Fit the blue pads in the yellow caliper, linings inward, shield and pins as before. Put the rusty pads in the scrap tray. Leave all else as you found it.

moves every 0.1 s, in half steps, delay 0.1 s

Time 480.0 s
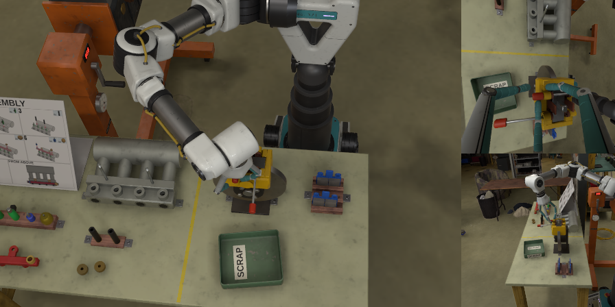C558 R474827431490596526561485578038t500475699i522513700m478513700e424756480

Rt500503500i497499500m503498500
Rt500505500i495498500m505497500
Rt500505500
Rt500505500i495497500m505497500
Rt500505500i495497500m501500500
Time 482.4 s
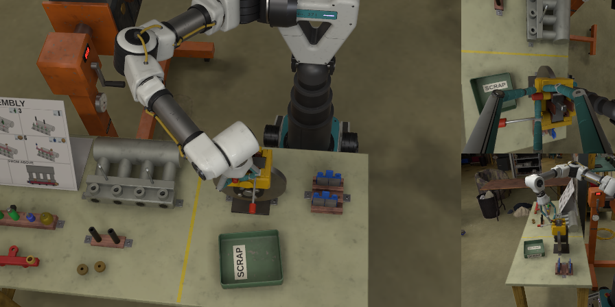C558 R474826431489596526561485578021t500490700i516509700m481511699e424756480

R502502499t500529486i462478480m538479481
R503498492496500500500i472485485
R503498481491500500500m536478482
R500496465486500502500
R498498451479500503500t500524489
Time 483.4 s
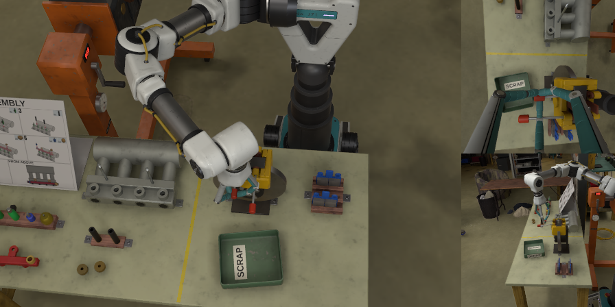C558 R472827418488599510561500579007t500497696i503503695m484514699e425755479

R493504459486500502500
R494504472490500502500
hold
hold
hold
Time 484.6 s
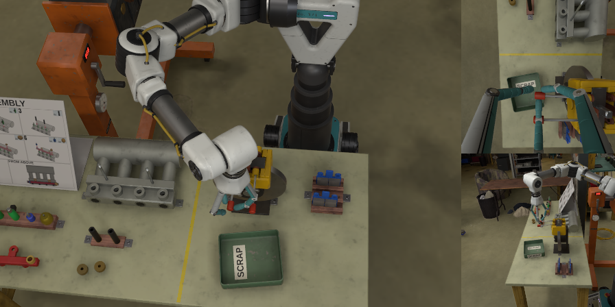C558 R471828411486599502561506579030t500478699i517509699m481511699e425755479

Rt500499500i503502500m498501500
R508496503i499499500
R505484502i498499499m501500500
R504468505498498501500t500502500i497499500m502499500
R507452516494494501500t500505500i495497500m504498500
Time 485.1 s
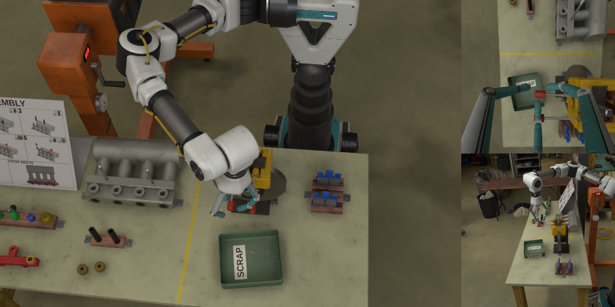C558 R472827411486599502561507579039t500474699i523513700m478513699e426755478

R514442535486486502500t500505500e477468537
R523440566474472505500t500504500i496498500m504498500
R534444594463460506500t500507498i491495497m508495498
R540458618455450507500t500501500i499499500m501500500
R541472626453448508500m499501501
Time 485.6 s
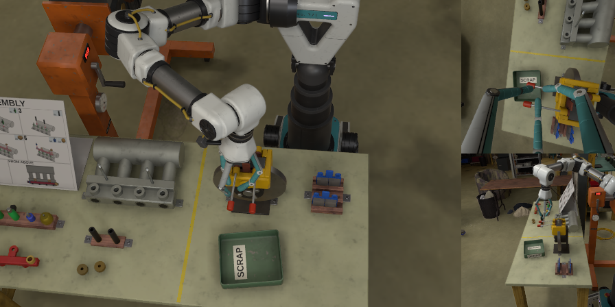C558 R476816421485597483546522586020t500483698i513508698m486508698e420748488

R539488621455448507500e432504598
R538500608461454506500e442510585
R530508585469464505500e458512567
R523508560480476505500
R513506534490488502500
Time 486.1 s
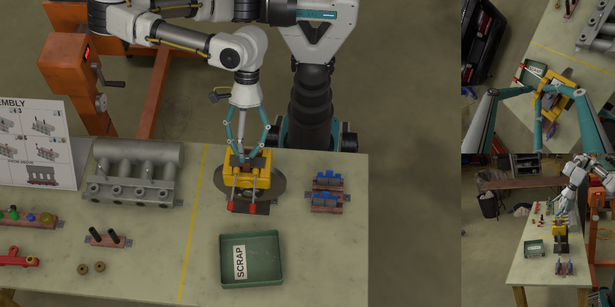C558 R483814441491586450515551585026t500481699i517509700m483510700e407748506

hold
R504500505500498500500
hold
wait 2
R503506501
R503514501
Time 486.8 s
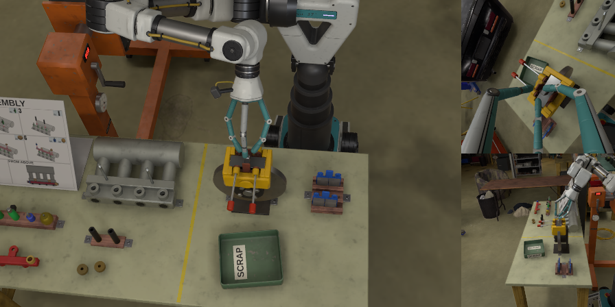C558 R484814444493585448511553584026t500481699i517509700m483510700e406748509

R504524498
R504530498
R503528501
R503522501
R503512501
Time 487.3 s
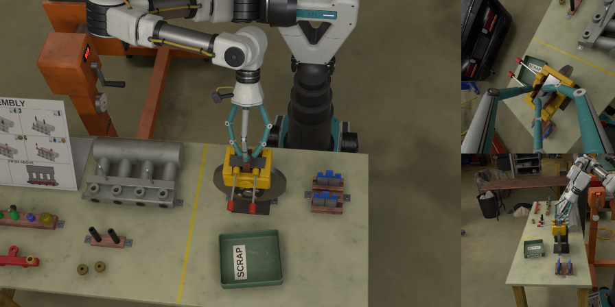C558 R484819443493585448511553584026t500481699i517509700m483510700e406750507

hold
hold
Rt500503500i497499500m503498500
R503498503t500505500i495498500m505497500
Ri495498500
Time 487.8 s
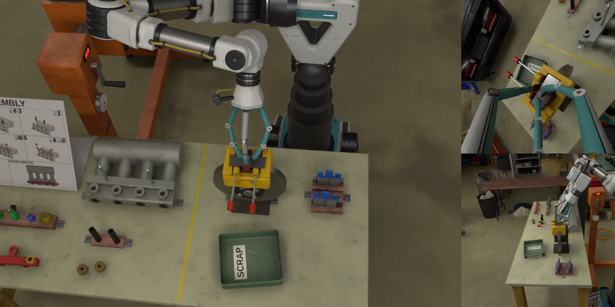C558 R484821443493585448511553584023t500483699i515509700m484509700e406751507

Rt500505500i495497500m505497500
Rt500501500i498499499m502499499
Rt500505498i493496497m507496497
Rt500506497i491496496m510496496
Rt500508497i489495496m511495496
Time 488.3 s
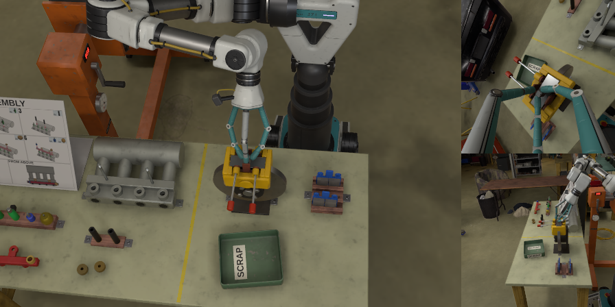C558 R484821443493585447511553584014t500487699i512506699m488506699e406751507

Rt500506498i488495496m512495496
Rt500506498i486494495m514494495
Rt500506498i485493494m515493494
hold
Ri486494495m515494495
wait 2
R503484501i485494495
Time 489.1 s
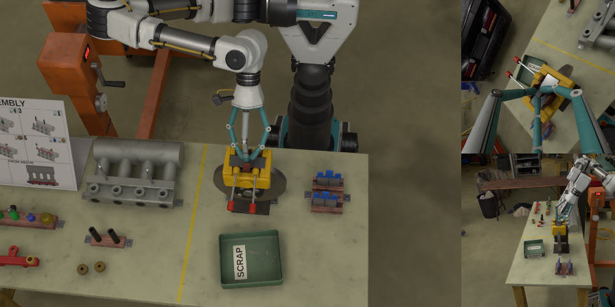C558 R484821443493585448511553584010t500490697i511505699m488505699e406751506

R503468501
R503454501
R508446499
R529450487e521470488
R556456473e544458461
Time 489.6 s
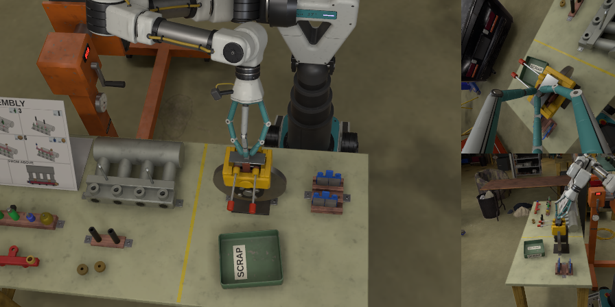C558 R485814443493585448511553584010t500490697i511505699m488505699e406749508

R585460455498502501500e568448432
R604460444e586448418
R616462437e599452412
R620470435498500501500e605460416
R619494433496498502500
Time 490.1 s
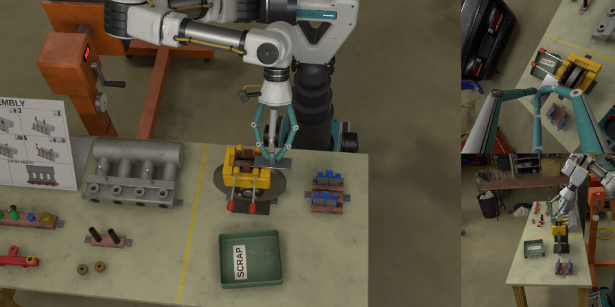C558 R503806432492585447512553584010t500490697i511505699m488505699e422738493

R613520434
R594558440496500500500
R572590450496500500500
R545616464496500500500i485495494m516495494e544546443
R524628476e531554451
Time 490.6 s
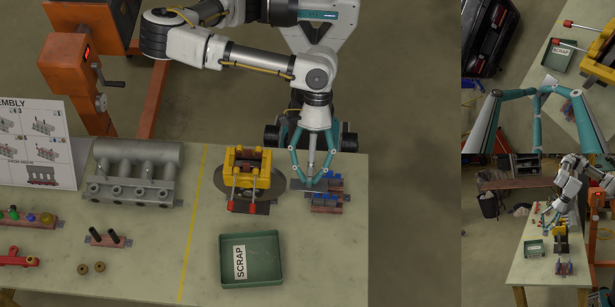C558 R523816419491584446511555583010t500490697i511505699m488505699e443737476

R510636484e520562456
R503638488497500499500e519566459
R501638488
R500638489496500502500
R500638489
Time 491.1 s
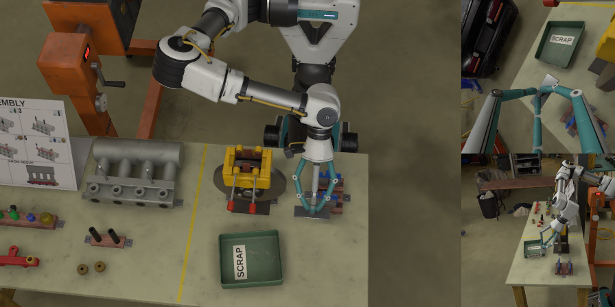C558 R525845415491583445511556582010t500490697i511505699m488505699e450749466

R500636489e522582466
R500624491e518576472
R500608496e521568478
R501582497t500505499i484496494
R502558499
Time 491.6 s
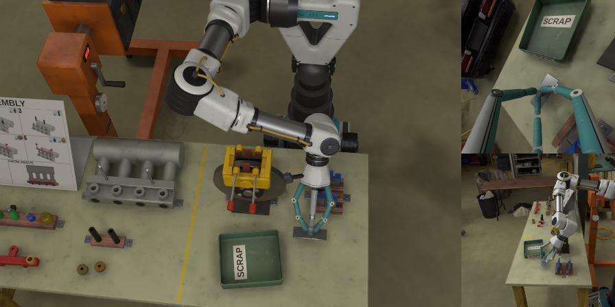C558 R525872412490582444511557581010t500490697i511505699m488505699e455766458

R503530501
hold
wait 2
R501502502t500505498i488497496m512497496
Rt500502500i496499499m504499499
Rt500499500i500501500m500501500
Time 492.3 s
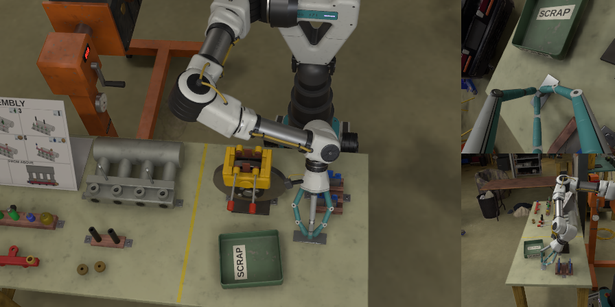C558 R525877412491582443511557581011t500489698i511504699m488504699e456771457

Rt500499500i501501500m499501500
Rt500499500i501502500m499502500
Rt500498500i502502500m498502500
Rt500496500i503503500m497503500
Rt500497500
Rt500497500i502502500m498502500
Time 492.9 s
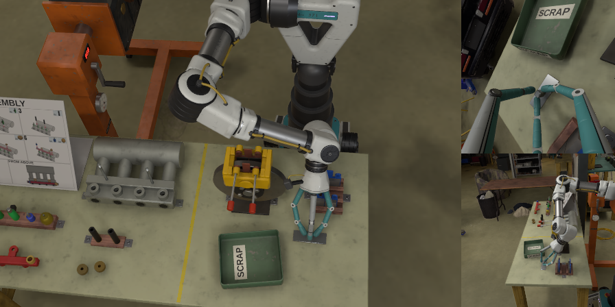C558 R524878412491582444511557581018t500485699i514506699m485506699e456771457

Rt500498501i501502501m499502501
R503496501t500498501
R503484501t500498500
R503464501t500502500i498499500m503500500
R504436500502500499500t500504499i495497498m506498498
R506408499506500499500t500501500i498499500m502499500e478444519
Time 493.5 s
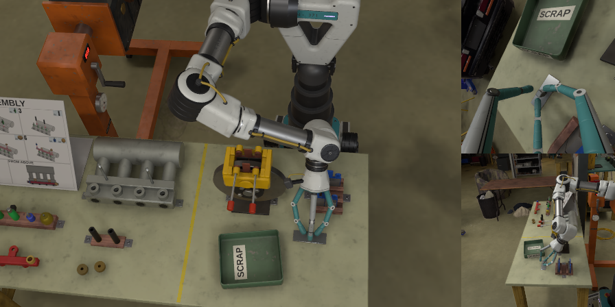C558 R525876412491582444511557581024t500482699i516509700m483509700e456770457

R508384499513500499500t500502499i497498499m503498499e476430524
R507368501519500498500t500499501i501501501m499500501e472430530
R502362505523500496500e464432536
R493360510526500495500
R481362515528500494500
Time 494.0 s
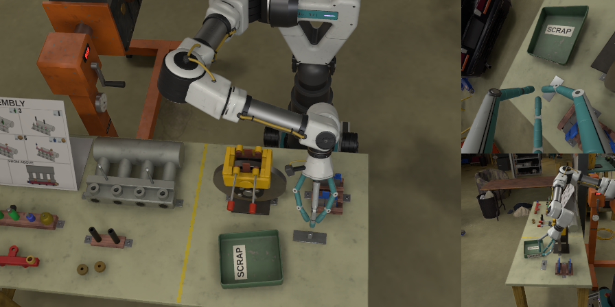C558 R525853412492587452512549586019t500484700i513508699m486508699e451756463

R466366522531500495500
R448376530531500495500
R433390541532500494500
R415410549532500494500
R402432555531500495500
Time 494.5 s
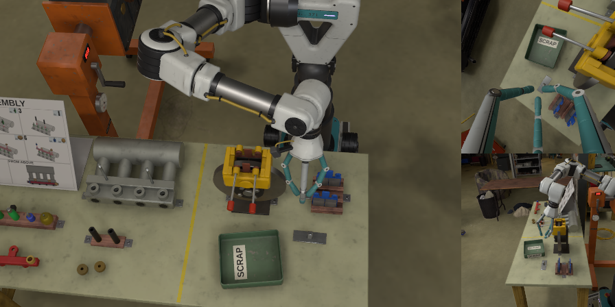C558 R517826419495596472513529595020t500483700i514508699m486508700e439748472

R391454560529500496500
R388470563529500496500e415516569
R394486561525500497500
R406496553522500499500
R428500541515500500500
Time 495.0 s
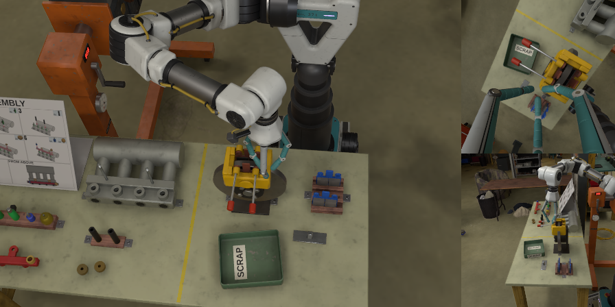C558 R494817432500600492514508599020t500483700i514508699m486508700e421750486

R451502528511500500500
R474502516
R491500509
hold
hold
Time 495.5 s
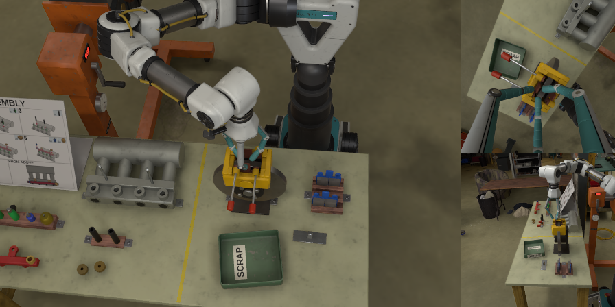C558 R483817438500600500514500599020t500483700i514508699m486508700e414753492

hold
R503510503
R504524505
R504532505
R502530504
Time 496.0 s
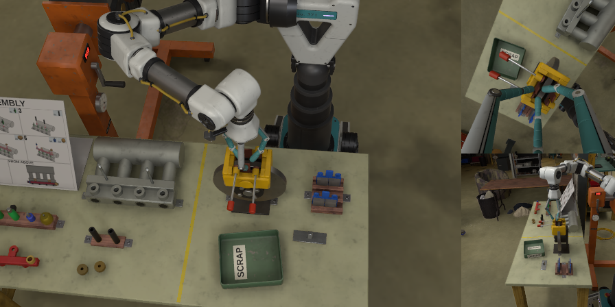C558 R484820439500600500514500599020t500483700i514508699m486508700e414754492

R502520504
hold
R503502503
Rt500504500i498499500m503499500
Rt500506500i496497500m505498500
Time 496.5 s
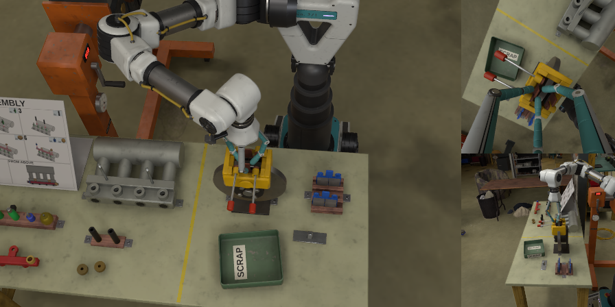C558 R484823439500600500514500599020t500484700i514508699m486508700e413756492

Rt500506500m505498500
Rt500506500i496497500m504497500
Rt500502500i496498500m504497500
Rt500501499i495498500m504497500
Rt500500499i499500500m505497500
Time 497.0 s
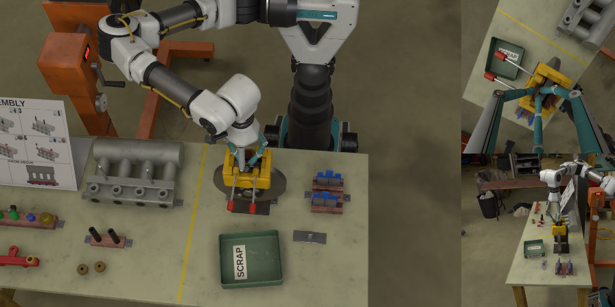C558 R484823439500600500514500599007t500490700i509505700m492505700e413756492

Rt500503499i499499499m502498499
Rt500513496i487492494m514492493
Rt500523491i474485487m525485486
Rt500529487i468481482m533480481
Rm531480481
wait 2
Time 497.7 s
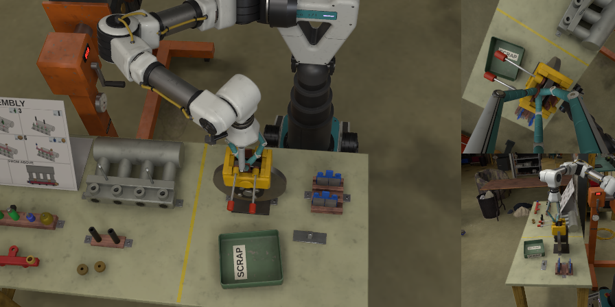C558 R484823439500600500514500599000t500492699i504504698m496504699e413756492

Ri471481483
hold
R503494503
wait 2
R502484504i471480482m529479482
R502470505
R502446505
R503428503
R503410503e509464509
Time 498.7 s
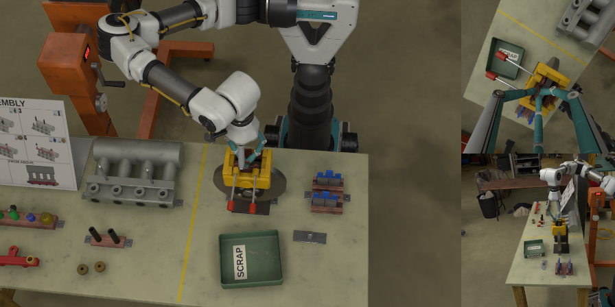C558 R484820439500600500514500599000t500492699i504504698m496504699e413754492

R504406500e512462508
R500412491499496498500e511468506
R496424476497490497500
R488444444492478493500
R481462414486466489500
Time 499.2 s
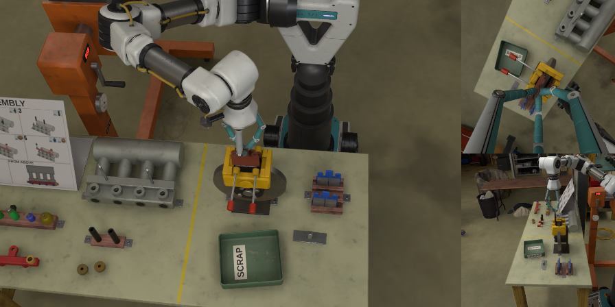C558 R483803438501600499512501599000t500492699i504504698m496504699e416747493

R476474392482456484500
R471484382478448481500
R470498380475440478500e494542483
R470514384472436477500m528478482
R470534395470432476500
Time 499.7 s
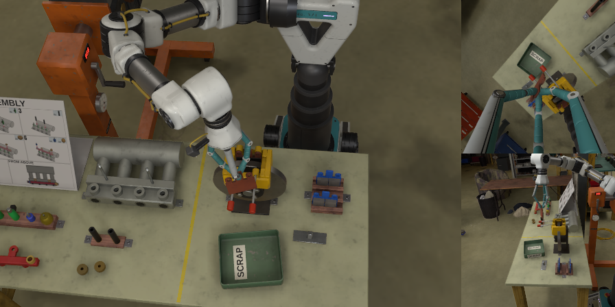C558 R479797415515598490481513597000t500492699i504504698m496504699e416752490

R474550409470432476500
R478568427470432476500
R482584440469432475500
R487600456469430475500
R488614468471432474500
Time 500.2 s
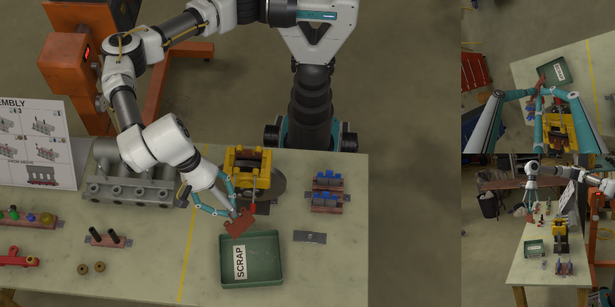C558 R475809395539591484442538572000t500492699i504504698m496504699e414768486

R492624482471434476500i472479483
R495630494472436477500
R500634504472438477500e508594494
R500632511475442478500
R503622516478450481500m528477483
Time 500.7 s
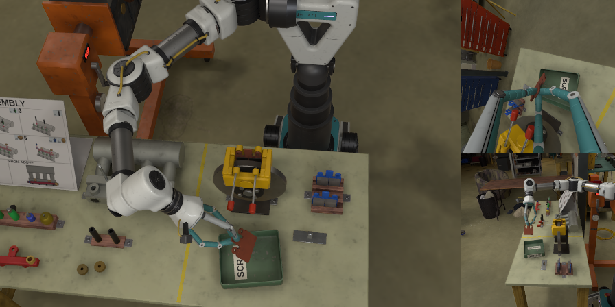C558 R474835391561579492426560529000t500492699i504504698m496504699e413789485

R504606518482458484500
R506580517486470489500
R506556513490480493500
R504528509494488496500
R504512505
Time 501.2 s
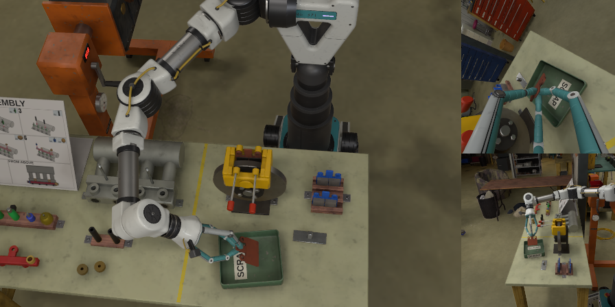C558 R475856395570571502429570500000t500492699i504504698m496503699e417802483

hold
hold
hold
R510506502t500525489i476480486m524478485
R520514504t500522491i480483489m520480488
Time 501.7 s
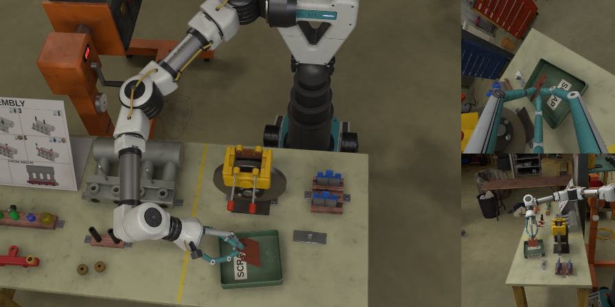C558 R475858395571571503429571497000t500492699i504504698m496503699e417804483

R533528505t500519492i484485491m516483490
R540534506t500518493i486486492m514484492
R544538504t500516494i488488494m512485493
R544540504t500516494i490489494m511486493
R537540503t500515494i491489495m510487494
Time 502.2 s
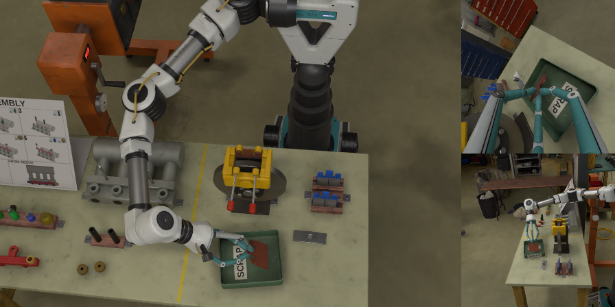C558 R482865396571571503429571497000t500491699i504503698m495503699e418807483

R524542505t500511496i493492496m508490496
R505538502t500504499i498497499m503497499
R490536502t500499500i500501500m499500500
R485534500t500499500i501501500m499501500
R486534502t500501500i499499500m500499500
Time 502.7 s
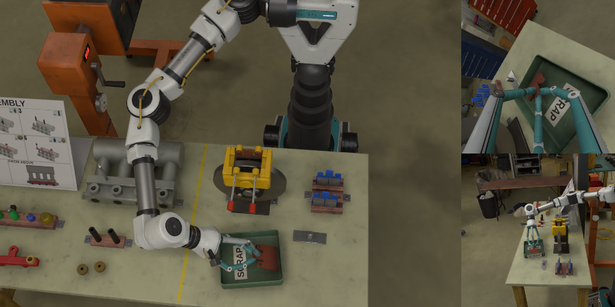C558 R484874396571571503430571497004t500489699i506505699m494504700e421811482

R490532502t500500499i500499500m500499500
R492526501t500497500i503500499m497500499
R496516502t500490500i511504499m489505499
Rt500487500i514506499m485506498
Rt500490500i514506500m488505500
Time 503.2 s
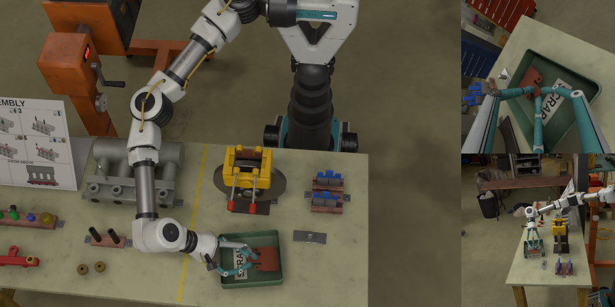C558 R482880396571570503430571497019t500482699i513508699m487508699e422814482

Rt500499500i510504501m494504501
Rt500503500i507504501
hold
Ri503503501
Ri502503502
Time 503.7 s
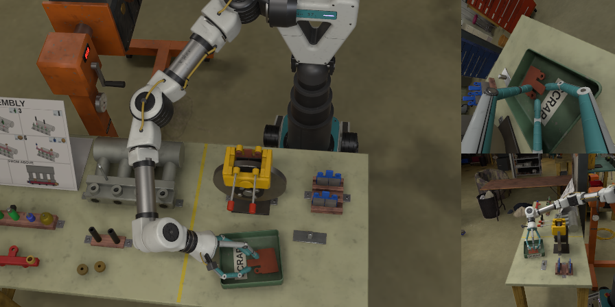C558 R482880396571570503430571497032t500479699i522510698m481510699e422814482

R498496501i501503502m499503501
R490488502i500503503m500504502
R481470502
R472442502501502502500i499503501
R462414504504510505500t500504500i499500499m505496499
R451392509509524509500i499498498m505495499e451438528
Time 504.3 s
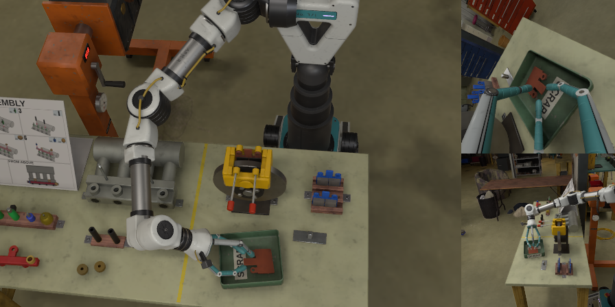C558 R478874396571571503429571498034t500479699i522514701m480513701e420812483

R444382516515538513500t500504500e439426545
R441376524519548518500t500502499i492494498m505496498
R447374533522554521500t500506498i486492497m510494496
R452374539525560522500t500500501i498499500m500500501
R464376547526564523500t500499501i502501501m499501501
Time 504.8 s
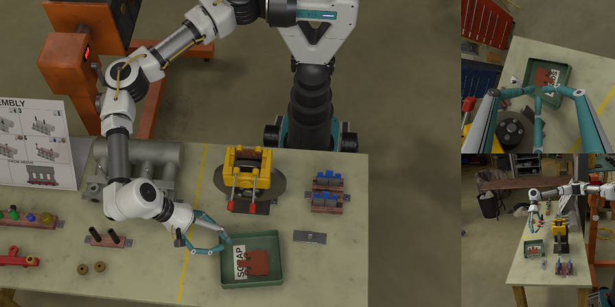C558 R466850399561579491425560528012t500487698i511506698m491505697e408797492

R474382555528566523500i503502502m495503502
R489390564529568524500t500499500
R503402571529570524500
R518414580529570524500
R534426586529570524500e497432519
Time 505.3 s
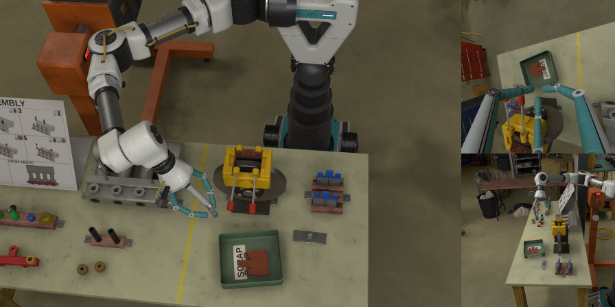C558 R460826412537591483445536575020t500484699i514508699m486508699e400777505

R549440594529570524500
R565452600529570526500
R578466605529568524500
R584478605526564523500
R584488600525558522500
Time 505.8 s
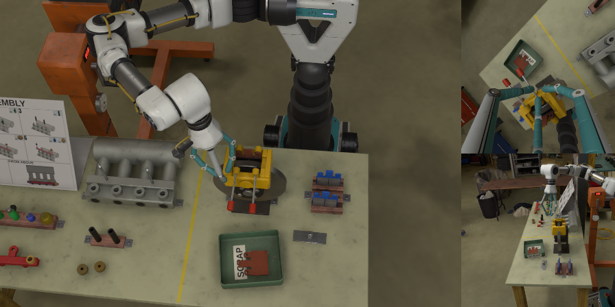C558 R470817431514598488481514597020t500484699i514508700m486508699e402767504

R580496591522550519500e535458460
R570500574517540514500
R552502553513528509500
R533500535507518506500
R517500519
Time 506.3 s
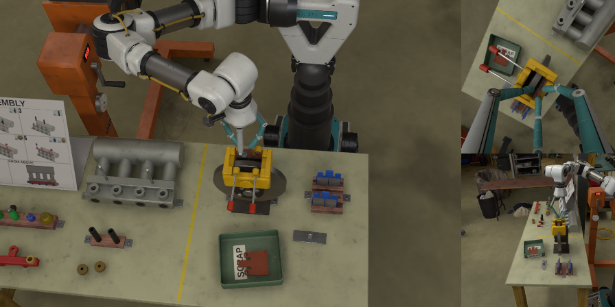C558 R484817448501600499511501599020t500484699i514508700m486508699e409758496

hold
R503498503
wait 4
R503500501
hold
hold
R503498501
